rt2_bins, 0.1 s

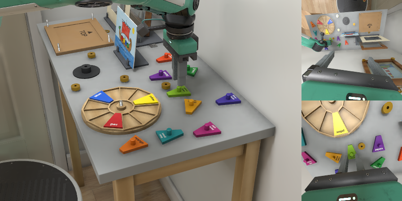R 604 -167 848, 1 -1 -100, -20 98 -1, 23. L 516 87 1308, 0 0 -100, 0 100 0, 110. Camera 425 -1093 1383, 9 84 -54, 99 -13 -2

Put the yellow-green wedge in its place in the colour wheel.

0 128 128 124 128 128 128 202 128 128 128 128 128 128 0
